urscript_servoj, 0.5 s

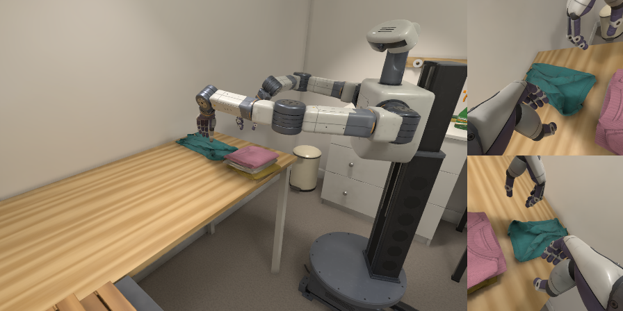R joints 94 35 -88 104 -120 79 -112, 594 -88 908, 0 0 -100, 100 6 0, 42, tips 15 18 124, 21 75 126, 4 76 125, -12 76 122, -28 78 109. L joints 94 13 -90 38 117 -66 -46, 731 69 905, 0 0 -100, -41 91 1, 42, tips 15 -19 125, 21 -75 125, 4 -75 125, -12 -77 122, -27 -78 109. Torso joints 560. Base. Camera 399 1095 1315, 20 -88 -42, -98 -22 1
servoj([1.6460, 0.6030, -1.5361, 1.8124, -2.0868, 1.3749, -1.9475]) # right
rq_move(143) # right
set_thumb([0.015, 0.018, 0.124]) # right
set_index([0.021, 0.075, 0.126]) # right
set_middle([0.004, 0.076, 0.125]) # right
set_ring([-0.012, 0.076, 0.122]) # right
set_little([-0.028, 0.078, 0.109]) # right
servoj([1.6329, 0.2351, -1.5640, 0.6669, 2.0361, -1.1599, -0.8003]) # left
rq_move(144) # left
set_thumb([0.015, -0.019, 0.125]) # left
set_index([0.021, -0.075, 0.125]) # left
set_middle([0.004, -0.075, 0.125]) # left
set_ring([-0.012, -0.077, 0.122]) # left
set_little([-0.027, -0.078, 0.109]) # left
set_torso([0.560])
set_base([0.000, 0.000, 0.0000])

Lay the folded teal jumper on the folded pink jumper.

servoj([1.5714, 0.5423, -1.5769, 1.7044, -2.1614, 1.2865, -1.9611]) # right
set_thumb([0.015, 0.019, 0.124]) # right
servoj([1.5465, 0.1721, -1.5203, 0.5597, 2.0355, -1.1732, -0.9695]) # left
set_thumb([0.015, -0.018, 0.125]) # left
set_ring([-0.012, -0.076, 0.122]) # left
set_base([0.000, 0.000, 0.0004])
